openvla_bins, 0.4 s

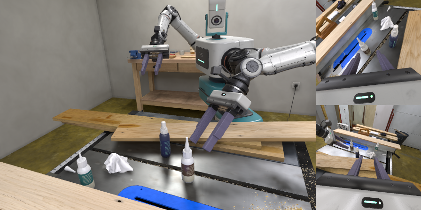R -34 -140 846, -15 73 -66, -98 -2 20, 45. L 124 108 594, -56 82 -8, -34 -14 93, 64. Camera 424, -8 -93 -37

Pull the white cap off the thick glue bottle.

120 139 119 101 153 107 90 126 147 119 149 88 141 128
